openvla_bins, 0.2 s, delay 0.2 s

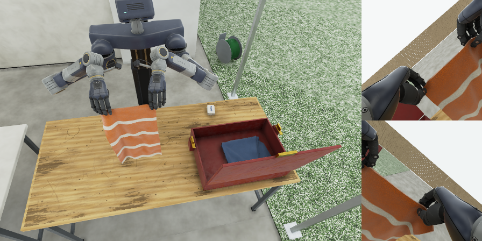R -324 -42 967, 10 87 48, 27 44 -86, 0, tips 17 46 121, 23 59 126, 4 57 125, -13 51 122, -28 53 109. L -123 -69 995, -3 89 46, 2 -46 89, 0, tips 18 -46 122, 23 -61 127, 5 -58 126, -12 -50 122, -28 -52 110. Base. Camera 1262, 3 -60 -80

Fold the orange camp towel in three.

128 128 128 128 128 128 0 128 128 128 128 128 128 128 128 128 128 128 128 128 128 128 128 128 128 128 128 128 0 128 128 128 128 128 128 128 128 128 128 128 128 128 128 128 128 128 128
